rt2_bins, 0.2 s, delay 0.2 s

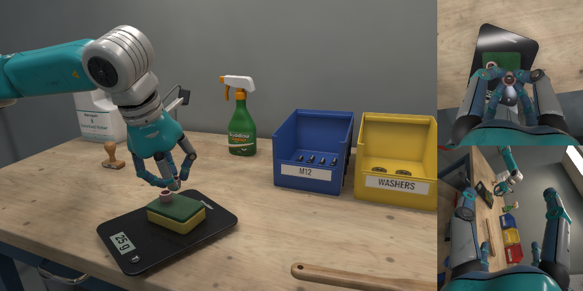R 361 -77 1192, -8 99 -7, 92 10 38, 126, tips 0 -73 123, 72 0 123, 0 72 123, -72 0 123. L 344 451 1018, 26 20 -95, 96 -18 23, 20, tips 0 15 123, 18 0 123, 0 -18 123, -16 0 123. Camera 273 -27 1253, 29 89 -36, 94 -33 -6

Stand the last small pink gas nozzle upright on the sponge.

0 128 128 128 128 128 128 0 128 128 128 128 128 128 128 128 128 128 128 128 133 131 117 128 126 128 245 128 128 128 128 128 128 128 128 128 128 128 128
